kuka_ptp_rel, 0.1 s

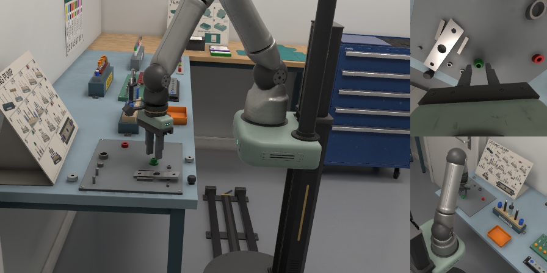R joints -25 30 13 116 -12 34 7, 404 268 36, 0 0 -100, 64 -77 0, 32. Torso joints 544. Base. Camera 348 1527 598, -7 -93 -37, -100 4 7

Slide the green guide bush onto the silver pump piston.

PTP_REL {A1 -0.19, A2 0.63, A3 -0.20, A4 -0.03, A5 -0.23, A6 -0.58, A7 0.22}
